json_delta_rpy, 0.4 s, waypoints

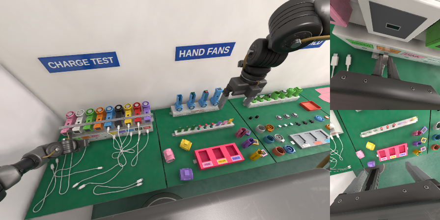R 414 -359 479, 0 0 -100, 0 -100 0, 110. L 602 468 50, 56 1 -83, 1 -100 0, 13. Base. Camera 126 -14 839, 64 -12 -76, -18 -98 0

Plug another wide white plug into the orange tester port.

{"right": {"position": {"x": 0.2, "y": 0.0, "z": -0.1}}, "left": {"position": {"x": 18.2, "y": -0.2, "z": 0.0}, "rotation": {"roll": -0.1, "pitch": -0.5, "yaw": -0.7}, "grip": 0.00}, "base": {"forward": -0.4, "left": 0.0, "turn_left": 0.1}}
